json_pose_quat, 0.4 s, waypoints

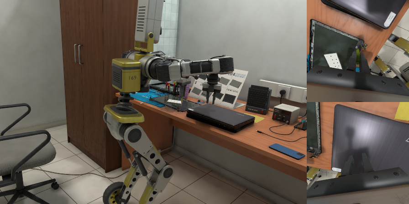R 459 -143 856, 4 4 -100, 62 -79 0, 26. L 372 40 867, -1 2 -100, -93 -37 0, 10. Base. Camera -671 -1324 1320, 49 82 -29, 86 -50 4
{"right": {"position": [0.459, -0.143, 0.856], "rotation": [0.011, -0.945, -0.326, -0.026], "gripper": 0.026}, "left": {"position": [0.372, 0.040, 0.867], "rotation": [0.007, -0.827, 0.563, 0.010], "gripper": 0.010}, "base": [0.000, 0.000, 0.000]}

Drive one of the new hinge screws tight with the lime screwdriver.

{"left": {"position": [0.373, 0.039, 0.872], "rotation": [0.011, -0.970, 0.241, 0.009], "gripper": 0.000}}
